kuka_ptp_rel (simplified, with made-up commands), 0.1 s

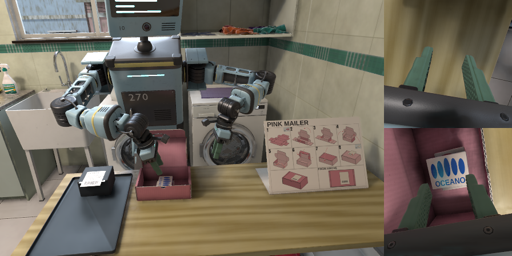R joints 97 12 -89 84 91 -72 -17, 462 56 903, -13 32 -94, 99 -3 -15, 46. L joints 87 74 -80 124 84 -68 -42, 394 293 912, 8 -26 -96, -100 0 -9, 40. Torso joints 460. Base. Camera 1302 138 1440, -91 6 -40, 7 100 -2

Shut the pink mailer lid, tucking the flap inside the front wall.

R: PTP_REL {A1 3.04, A2 -2.61, A3 0.16, A4 -3.67, A5 2.41, A6 -5.22, A7 -0.70}
L: PTP_REL {A1 0.07, A2 0.00, A3 0.03, A4 0.15, A5 -0.05, A6 -0.08, A7 0.16}
